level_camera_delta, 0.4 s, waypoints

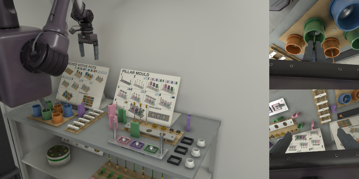R -256 308 1297, 0 100 0, -75 0 67, 110. L -572 634 1362, 28 96 7, -26 0 97, 6. Base. Camera 729, -1 37 93, 100 3 0

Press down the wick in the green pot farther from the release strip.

R501500501500500500500 L506535502498500509502 B500500500
